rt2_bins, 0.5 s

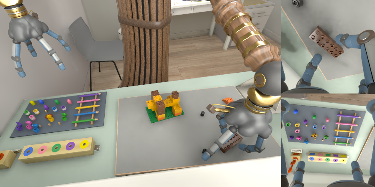R 585 -39 269, 0 0 -100, 0 100 0, 195, tips 0 -110 179, 109 0 179, 0 109 179, -109 0 179. L 415 731 60, 0 0 -100, -43 -90 0, 52, tips 0 35 179, 144 0 160, 0 -36 178, -146 0 157. Base. Camera 807 642 595, -55 -45 -71, -56 82 -9

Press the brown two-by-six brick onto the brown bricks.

0 128 128 128 128 128 128 0 128 128 128 128 128 128 128 128 128 128 128 128 129 128 114 128 128 128 208 128 122 128 128 128 128 128 132 128 128 128 128 128 128 128
